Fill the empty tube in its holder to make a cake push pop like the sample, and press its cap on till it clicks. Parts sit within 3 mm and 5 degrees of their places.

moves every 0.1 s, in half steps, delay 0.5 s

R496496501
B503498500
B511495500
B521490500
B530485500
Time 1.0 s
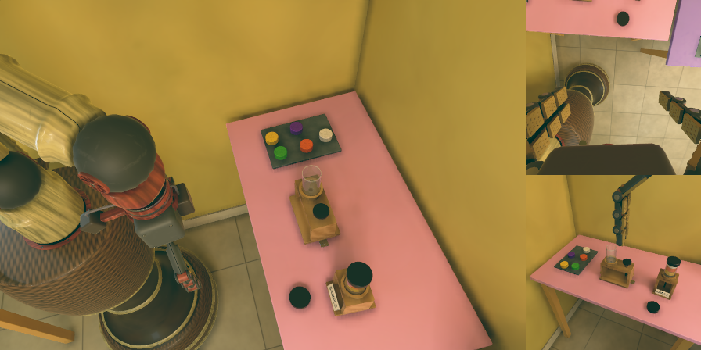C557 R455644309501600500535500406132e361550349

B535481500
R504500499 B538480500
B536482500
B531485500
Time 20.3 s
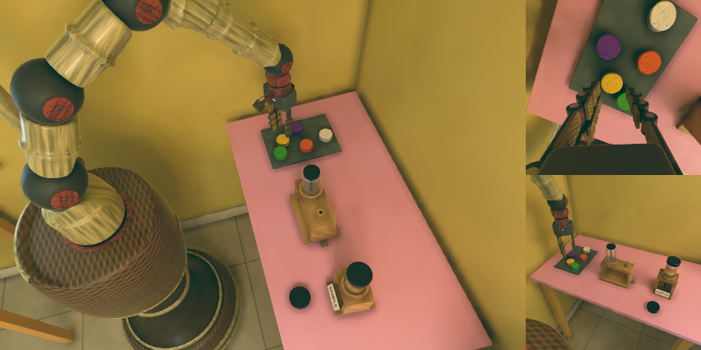C557 R495728442501600500569500427041e434584397

R524432417499526501500
R527442411499526501500
R528454407499526501500
R530464402500524500500
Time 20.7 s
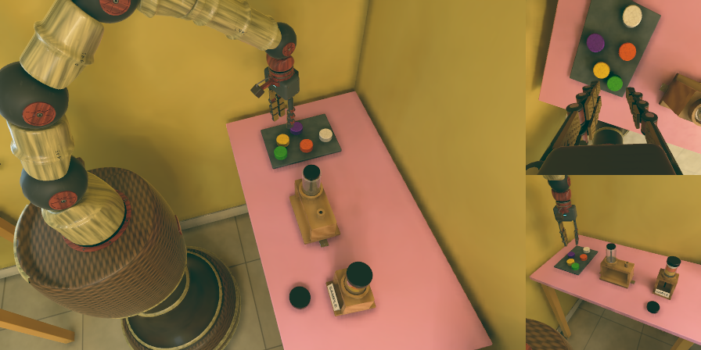C557 R498710434501600501561500421041e429576390

R530478397499524501500
R531486395497522500500
R531496398497516500500
R527504405499510499500
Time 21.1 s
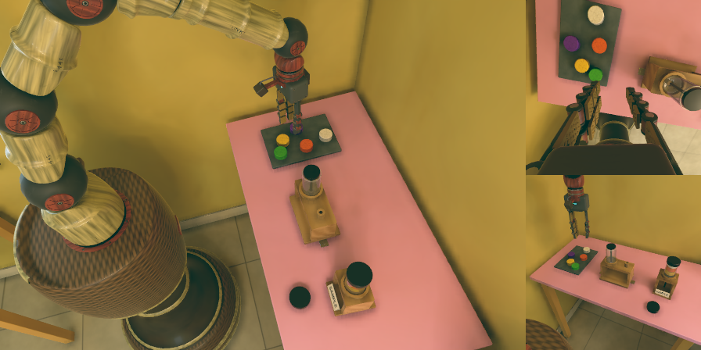C557 R504696415500600501543500410041e425568377

R521510425500506500500
R514510449
R506506475
hold
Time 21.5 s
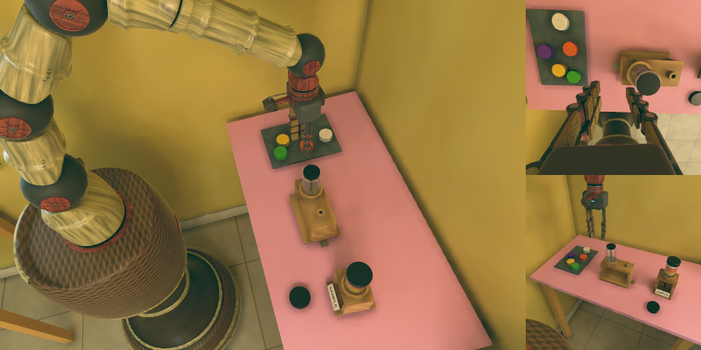C557 R510693397500600500530500405041e425567371

hold
R496498501499500499500
R497498500
hold
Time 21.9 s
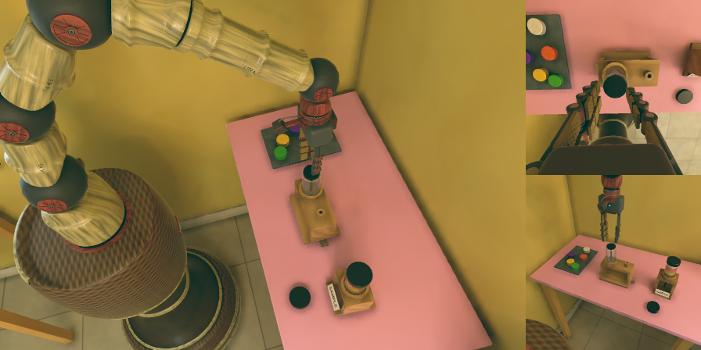C557 R515696383499600501527501404041e428568365

R500494500500500500519
R497480506
R493468516
R484476541500494500500
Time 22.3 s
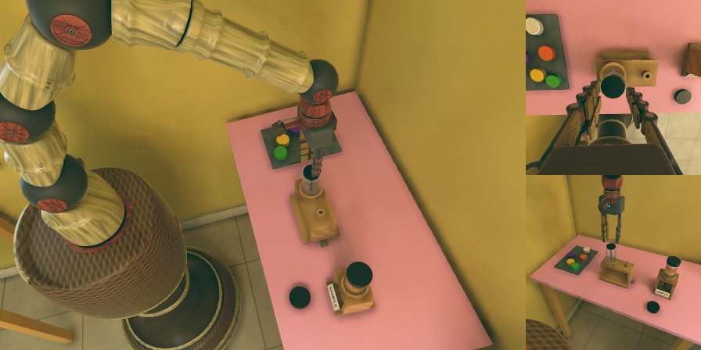C557 R514696383500600500527500404041e429568365

R475500565500488500500
R470528583500486500500
R470544589500484500500
R472554588500482500500
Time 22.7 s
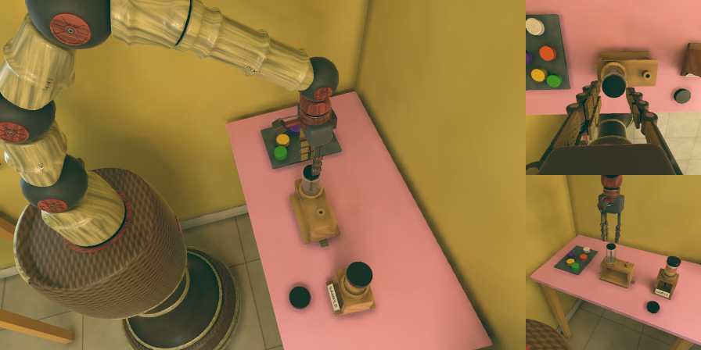C557 R514694384500600500527500404041e428568365

R473556583501482499500
R472560579503482500500
R470562578503480500500
R475564576503480500500
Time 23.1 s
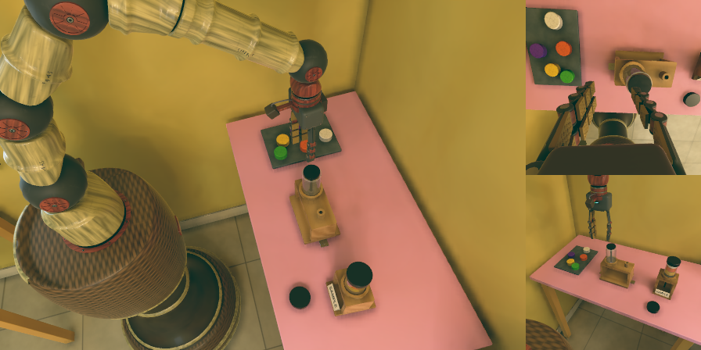C557 R510696398500600500534500406060e426567369

R476568575503480500500
R476572572503480500500
R476572569501480499500
R477572565501482499500
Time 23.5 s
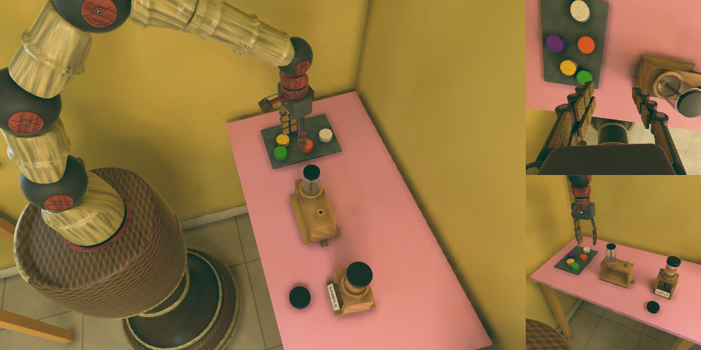C557 R504708415500600499546499411060e429572379

R480570559501484499500
R483558545503484500500
R489540528503486500500
R494518511
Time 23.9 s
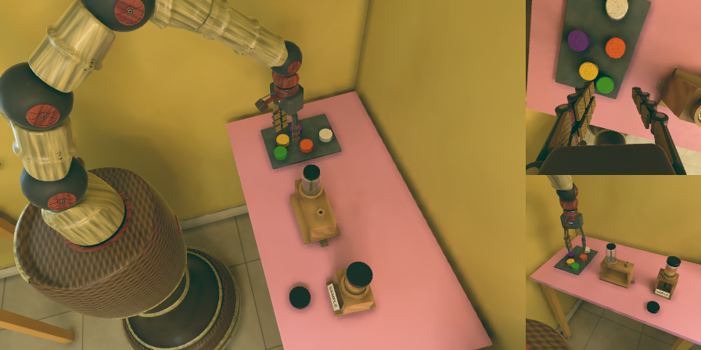C557 R499723431500600499558500419060e433580390

hold
hold
hold
R500516497
